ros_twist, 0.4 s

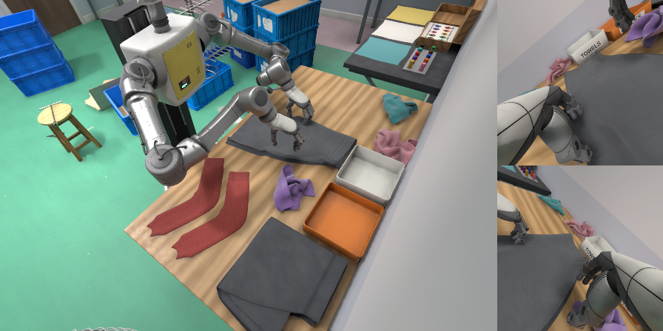R 638 -125 898, -1 -1 -100, 95 31 -1, 60, tips 12 13 134, 24 89 135, 7 89 135, -12 89 131. L 605 110 819, 2 0 -100, -99 12 -2, 59, tips 12 -13 134, 25 -89 135, 6 -89 135, -11 -89 131. Base. Camera 866 -761 1601, -34 53 -78, 89 46 -7

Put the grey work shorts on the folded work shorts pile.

right_twist: {linear: {x: -0.077, y: 0.018, z: -0.030}, angular: {x: 0.01, y: -0.05, z: -0.49}}
right_gripper: {position: 0.059}
right_thumb: {thumb_x: 0.000, thumb_y: 0.000, thumb_z: 0.000}
right_index: {index_x: 0.000, index_y: 0.000, index_z: 0.000}
right_middle: {middle_x: 0.000, middle_y: 0.000, middle_z: 0.000}
right_ring: {ring_x: 0.000, ring_y: 0.000, ring_z: 0.000}
left_twist: {linear: {x: 0.000, y: 0.000, z: 0.000}, angular: {x: 0.00, y: 0.00, z: 0.00}}
left_gripper: {position: 0.060}
left_thumb: {thumb_x: 0.000, thumb_y: 0.000, thumb_z: 0.000}
left_index: {index_x: 0.000, index_y: 0.000, index_z: 0.000}
left_middle: {middle_x: 0.000, middle_y: 0.000, middle_z: 0.000}
left_ring: {ring_x: 0.000, ring_y: 0.000, ring_z: 0.000}
cmd_vel: {linear: {x: 0.000, y: 0.000}, angular: {z: 0.000}}
